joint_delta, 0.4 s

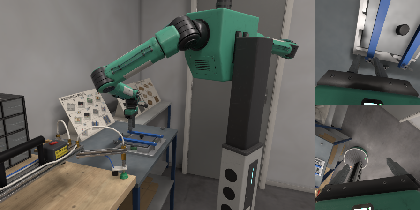R joints 110 111 -97 137 -86 104 -133, 284 -488 462, 0 0 -100, -35 -94 0, 110. L joints 49 41 -85 94 -123 71 -90, 511 209 86, -1 0 -100, -54 84 0, 40. Torso joints 919. Base. Camera -576 971 550, 72 -65 -24, -66 -75 2

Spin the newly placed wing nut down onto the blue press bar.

R500500500499500500499500 L517466506443517504473501 B500500501
